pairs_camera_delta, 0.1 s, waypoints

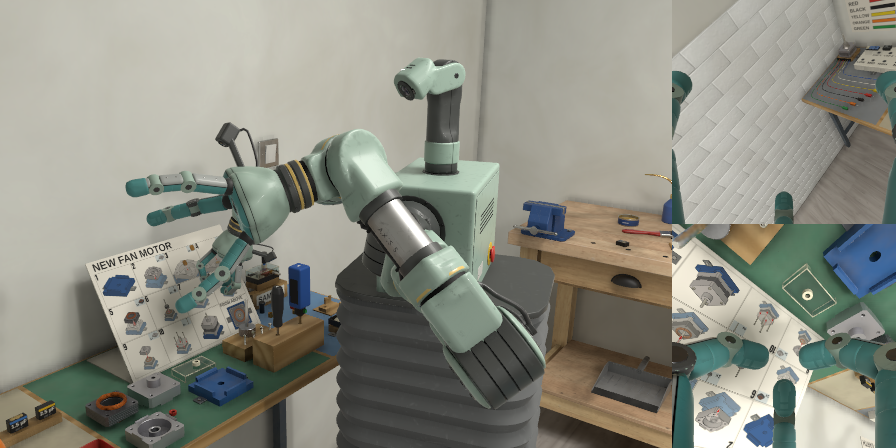R -277 152 1587, -36 89 29, -38 14 -91, 26, tips 0 -21 133, 18 10 132, -18 11 133. L -200 14 765, -91 36 -19, -30 -27 92, 142, tips 0 82 147, 71 -41 147, -71 -41 147. Base. Camera 793, 0 -96 -28

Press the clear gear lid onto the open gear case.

R: position x=-44 y=+99 z=-2 rotation rx=-3.5 ry=+13.6 rz=-12.2 grip=-1 thumb thumb_x=+0 thumb_y=+0 thumb_z=-1 index index_x=+1 index_y=+0 index_z=+0 middle middle_x=+0 middle_y=+0 middle_z=-1 | L: position x=+1 y=-1 z=+1 rotation rx=-0.1 ry=+0.0 rz=+0.1 thumb thumb_x=+0 thumb_y=+0 thumb_z=+0 | base forward=+0 left=+0 turn_left=+0.0
